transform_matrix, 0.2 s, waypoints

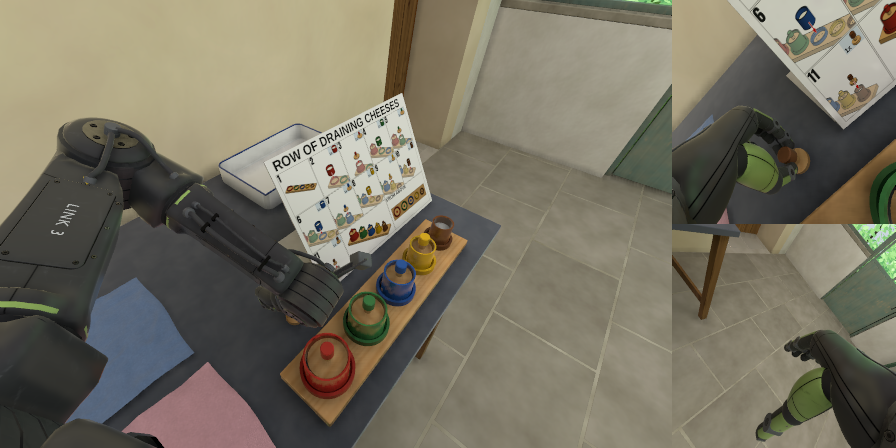R 156 -569 190, 0 0 -100, 100 0 0, 96, tips 15 -12 123, 21 106 124, 4 106 125, -13 107 122, -28 104 102. L 365 197 39, 0 0 -100, -58 -82 0, 15, tips 15 -32 123, 24 -63 125, 6 -61 124, -9 -40 60, -21 -40 55. Base. Head 18 45. Camera 97 23 574, 67 22 -71, 31 -95 0
right matrix: 0.000 1.000 0.000 0.156 1.000 0.000 0.002 -0.569 0.002 0.000 -1.000 0.190; gripper: 0.096; thumb: 0.015 -0.012 0.123; index: 0.021 0.106 0.124; middle: 0.004 0.106 0.125; ring: -0.013 0.107 0.122; little: -0.028 0.104 0.102
left matrix: 0.817 -0.577 0.001 0.365 -0.577 -0.817 0.003 0.197 -0.001 -0.003 -1.000 0.039; gripper: 0.015; thumb: 0.015 -0.032 0.123; index: 0.024 -0.063 0.125; middle: 0.006 -0.061 0.124; ring: -0.009 -0.040 0.060; little: -0.021 -0.040 0.055
base: 0.000 0.000 0.000
head: 0.315 0.784

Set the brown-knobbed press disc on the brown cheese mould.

right matrix: 0.000 1.000 0.000 0.156 1.000 0.000 0.001 -0.569 0.001 0.000 -1.000 0.190
left matrix: 0.810 -0.586 0.004 0.365 -0.586 -0.810 0.005 0.197 0.000 -0.006 -1.000 0.049; gripper: 0.001; thumb: 0.016 -0.040 0.121; index: 0.023 -0.058 0.124; middle: 0.006 -0.058 0.123; ring: -0.010 -0.040 0.058; little: -0.021 -0.040 0.053
base: 0.000 -0.001 0.000
head: 0.314 0.784
